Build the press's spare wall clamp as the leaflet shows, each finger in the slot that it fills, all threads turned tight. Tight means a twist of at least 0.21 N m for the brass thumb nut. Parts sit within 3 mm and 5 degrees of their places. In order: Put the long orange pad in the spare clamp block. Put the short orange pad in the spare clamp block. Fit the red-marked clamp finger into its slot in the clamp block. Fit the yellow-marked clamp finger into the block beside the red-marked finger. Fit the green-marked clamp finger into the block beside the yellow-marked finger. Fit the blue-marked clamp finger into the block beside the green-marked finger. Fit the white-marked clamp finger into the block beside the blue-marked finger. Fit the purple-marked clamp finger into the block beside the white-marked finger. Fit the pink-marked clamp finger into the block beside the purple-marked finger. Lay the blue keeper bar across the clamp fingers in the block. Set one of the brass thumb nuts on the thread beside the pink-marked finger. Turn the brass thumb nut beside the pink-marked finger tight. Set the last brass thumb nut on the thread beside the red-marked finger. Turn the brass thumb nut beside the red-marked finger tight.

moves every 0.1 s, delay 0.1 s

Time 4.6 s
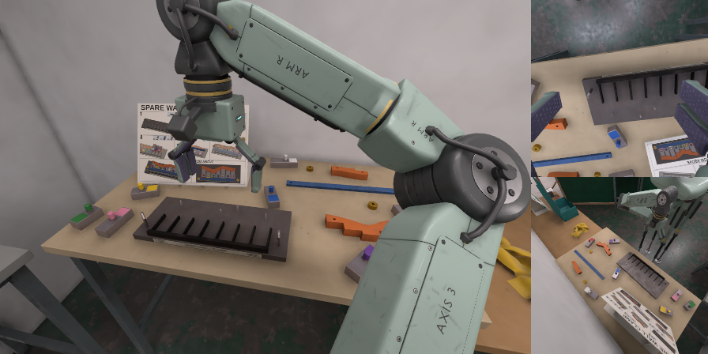C533 R479556328500600500405500531120e554538302

hold
B504501500
B514505500
B528510500
B540514500
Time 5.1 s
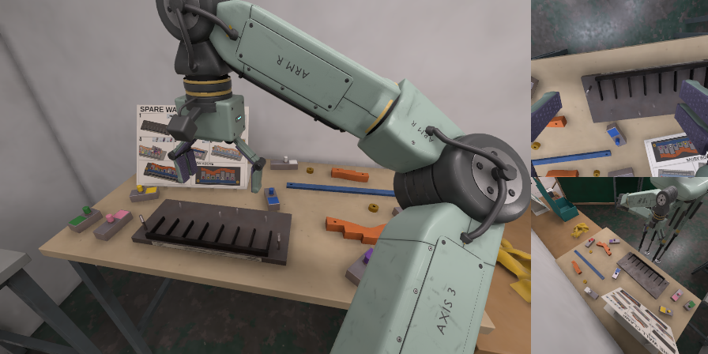C533 R479556329500600500405500531120e554538303

B550517500
B555518500
B558519499
B555518499
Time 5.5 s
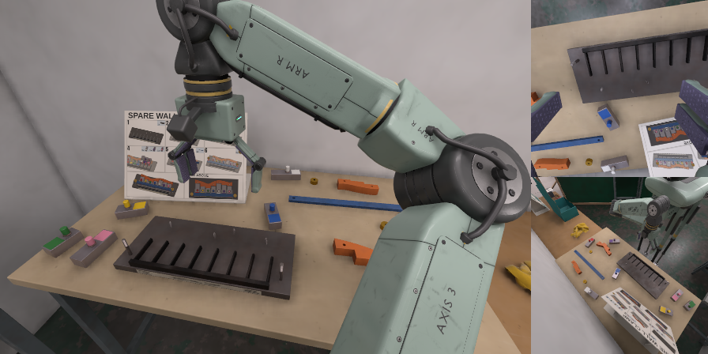C533 R479556328500600500405500531120e554538302

B547516500
B538513500
B526509500
B513505500
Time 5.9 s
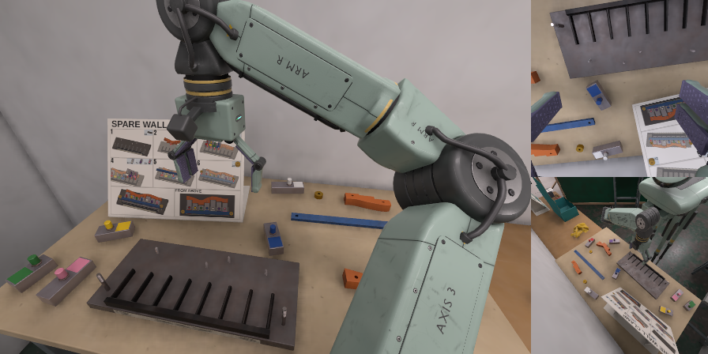C533 R479556328500600500405500531120e554538302

hold
hold
hold
hold
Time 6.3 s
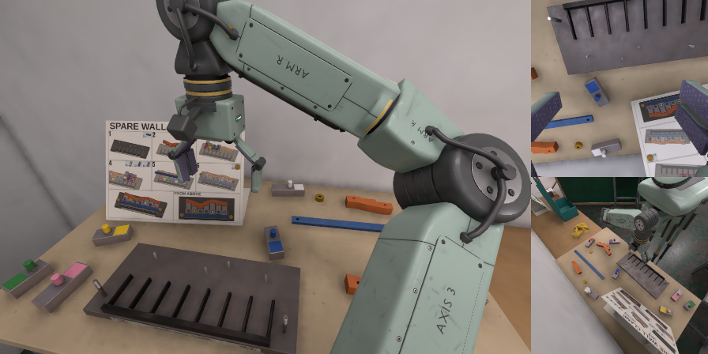C533 R479556328500600500405500531120e554538302

hold
hold
R501500500500501500460
R504502499500502500460
R511505497500504500460
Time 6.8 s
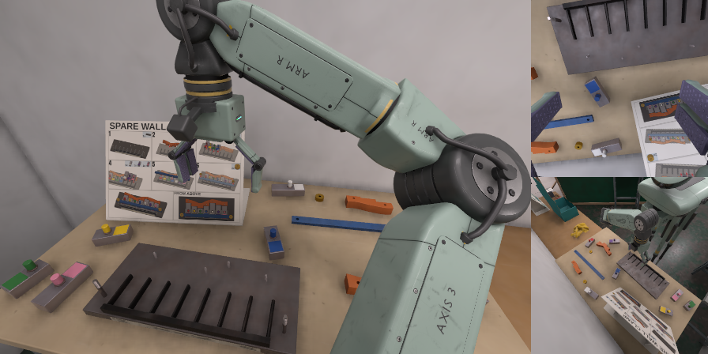C533 R480556328500600500405500532115e555538302

R519509496500508500460
R530513494500513500460
R538517492500516500464
R544519491500518500500
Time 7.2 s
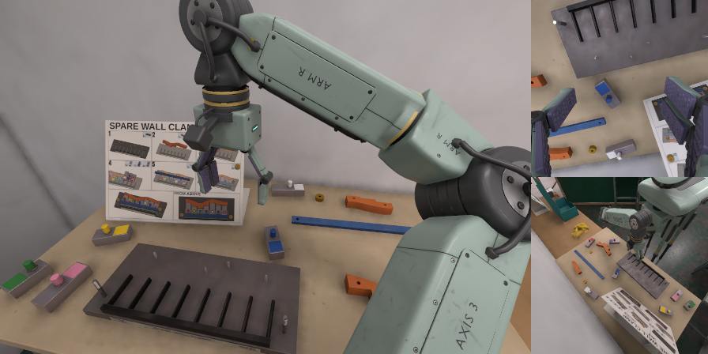C533 R492562326500600500412500548081e566542294

R544519491500519500500e534512463
R545520490499520500500e531502450
R546520490499520500500e528503449
R545520490500519500500e524511456
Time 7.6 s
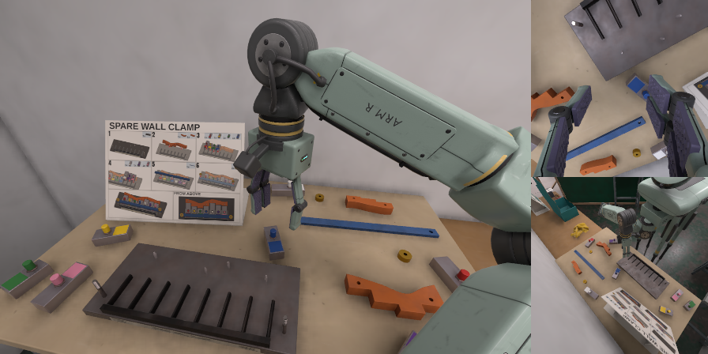C533 R509569322500600500428500569064e580546275

R545520491500519499500e520507452
R545520491499519499500e514501449
R546520490499520500500e512506451
R545519490500519500500
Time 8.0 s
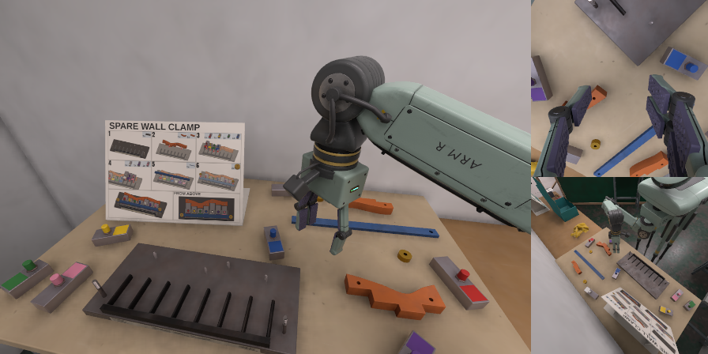C533 R529578318500600500450500587064e588549254

R546520490500519499500e506507456
R545520490500520499500e501499454
R546520490500520499500e500502459
R545520491500519500500e501510466
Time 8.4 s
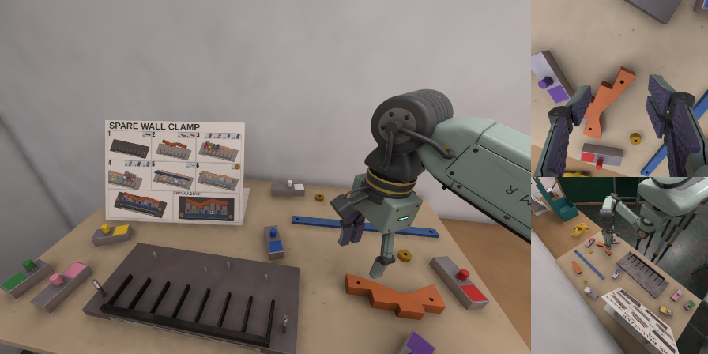C533 R549587314500600500478500598064e589552236

R544521491500519500500
R539523492500517499500
R533525493500514499500
R522525495500509499500
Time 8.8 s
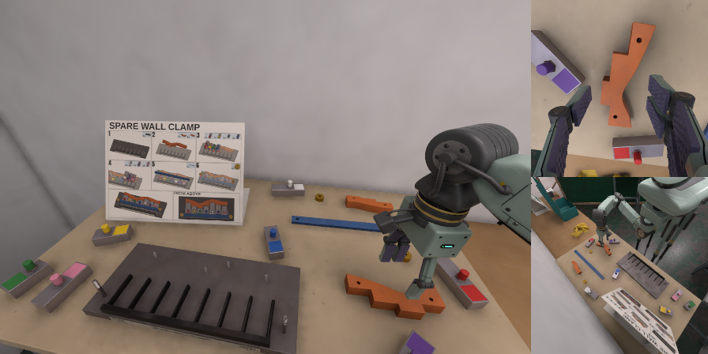C533 R568598310499600500507500600064e590558225

R512521497500505499500
R505513499
R502506500501501500500
hold
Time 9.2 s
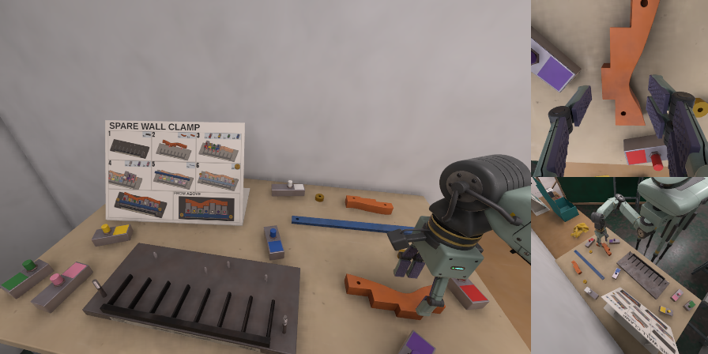C533 R571604310500600500511500599064e590561223

R499500500500500500500
R499500501
hold
hold
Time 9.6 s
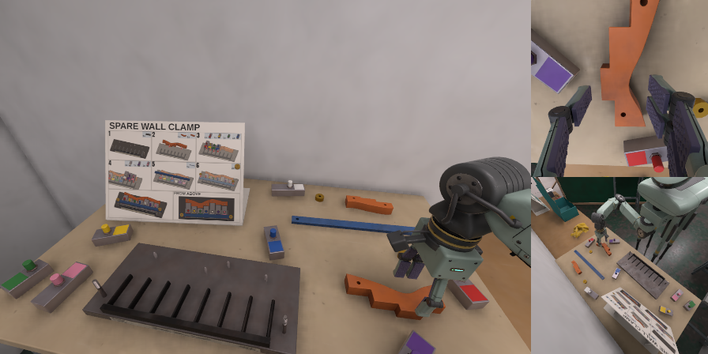C533 R571605310500600500512500599064e591561223

R500503499
R500507498
R500514498
R500519499
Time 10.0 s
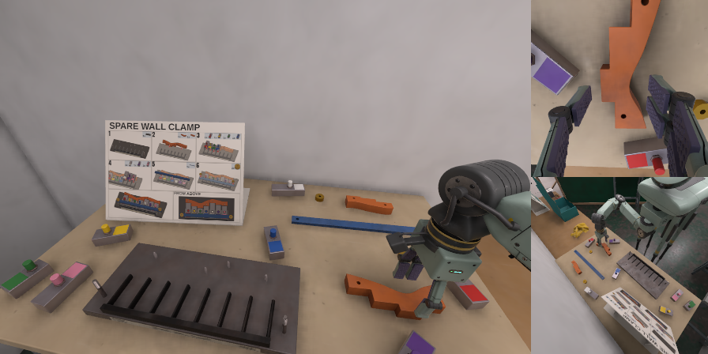C533 R571607309500600500512500599064e591563222

R500516499
R500510500
R500505500
R500503500500500500460
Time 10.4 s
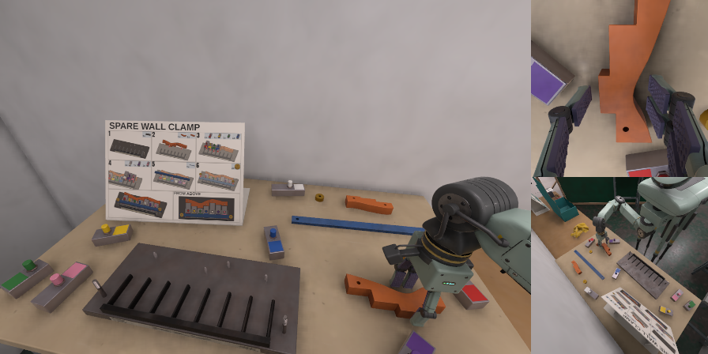C533 R571613309500600500512500599064e591566222

R500501500500500500460
R500500500500500500460
hold
hold
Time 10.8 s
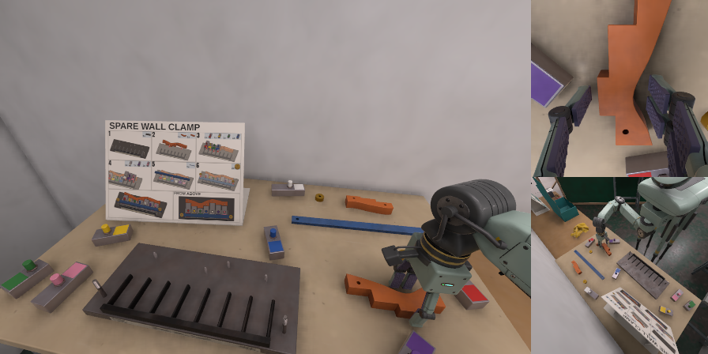C533 R571613309500600500512500599064e591566222

hold
R500500500500500499460
R500500500500500499460
R500500500500500500460
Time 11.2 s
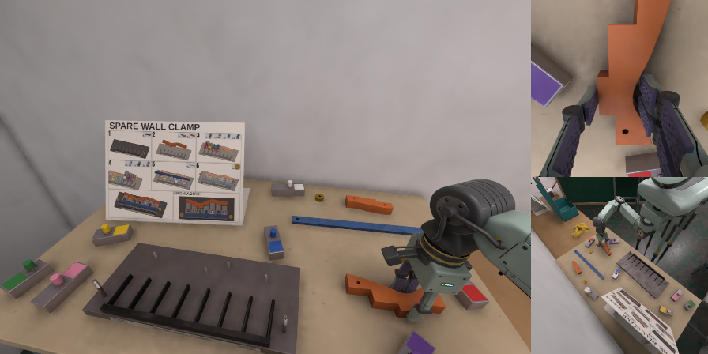C533 R571613309501600500512500599043e591566222

R500500500500500500490
R500500500500500500490
R500495500500500500490
R498488500500500500490
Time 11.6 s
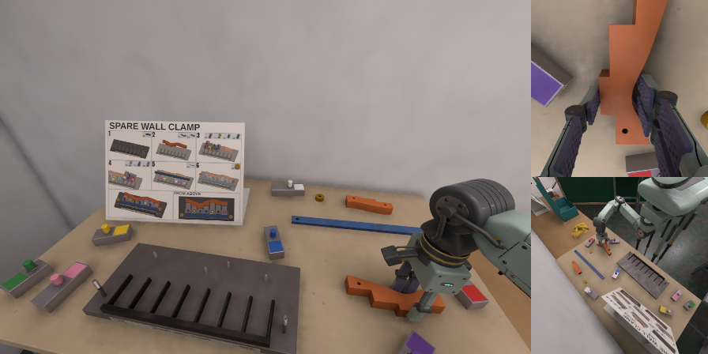C533 R571613309501600500512500599041e591565222

R490474501500500500490
R479464503
R464467506
R451478507e496475522
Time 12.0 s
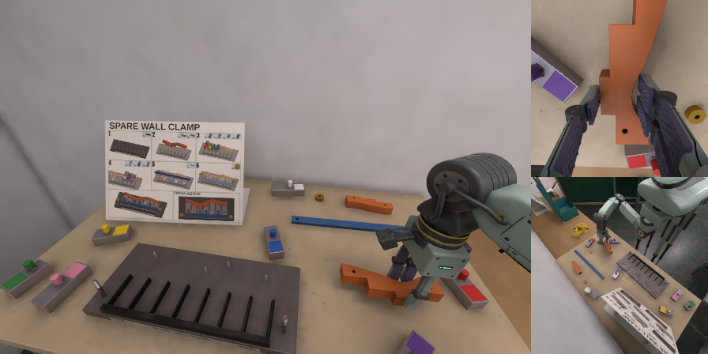C533 R559599311501600500512500599041e590557226

R442489508500501501500e496476527
R439496509e495478532
R438499509e497486540
R437500509e498495550
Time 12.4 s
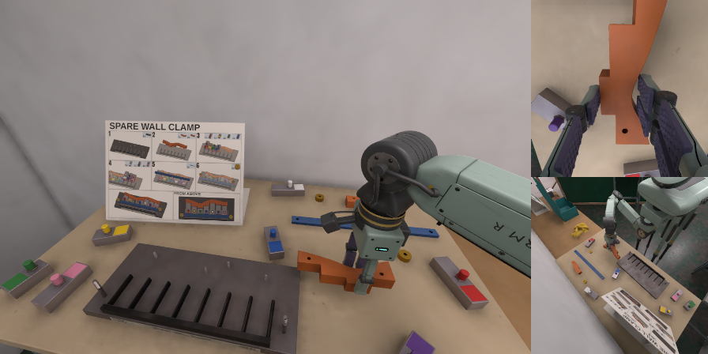C533 R536597314501600500513500599041e588548241

R439500509500501501500e498503558
R439500509e493502561
R438500509e486502565
R437499509e480504568
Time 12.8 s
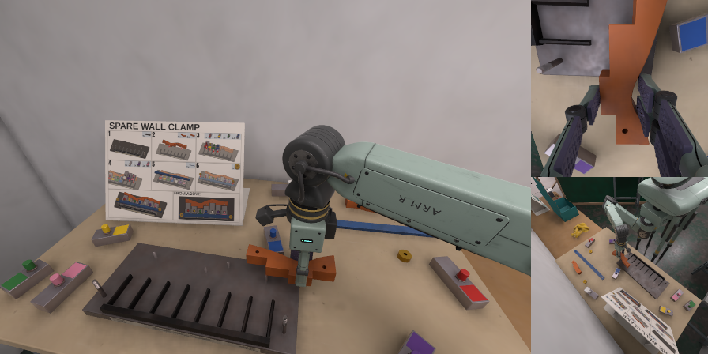C533 R510597317501600500514500599041e584547268

R438499509501501501500e473502565
R437500509e466505566
R439500509500501501500e460500558
R437500509e454505558
